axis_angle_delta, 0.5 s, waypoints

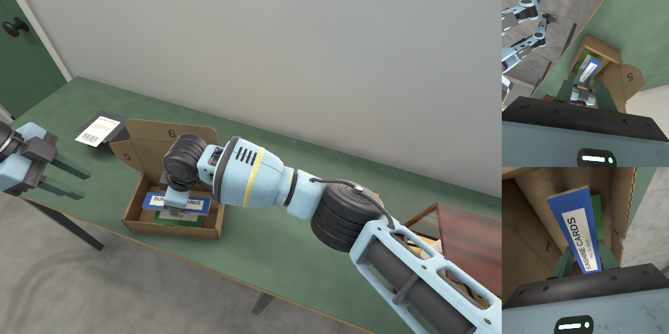R 514 108 930, 8 25 -96, -96 29 -1, 45. L 507 269 1080, -5 -45 -89, 100 -7 -1, 38. Base. Camera 191 21 1500, 57 -18 -80, -22 -97 6

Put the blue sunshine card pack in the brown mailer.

right position: 0.2 0.0 -3.9; rotation: -0.03 -0.05 -1.00 0.6; gripper: 4.1
left position: 0.0 0.0 0.1
base: 0.0 0.0 0.0
